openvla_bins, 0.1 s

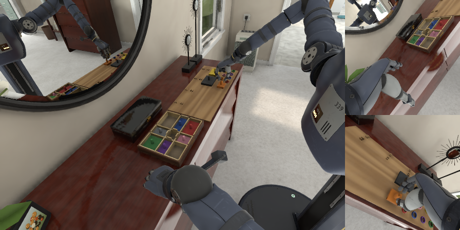R 302 -222 1162, 8 75 65, -87 -26 41, 21, tips 15 29 125, 24 65 125, 6 65 125, -10 40 66, -21 39 60. L -5 217 533, 8 76 65, 64 46 -62, 96, tips 15 12 123, 21 -106 124, 4 -106 125, -13 -107 122, -28 -104 102. Base. Camera 1461, -9 -75 -65

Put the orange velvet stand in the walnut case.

128 131 131 128 128 128 57 128 128 128 128 128 128 128 128 128 128 128 128 128 128 128 128 128 128 128 128 128 255 128 128 128 128 128 128 128 128 128 128 128 128 128 128 128 128 128 128
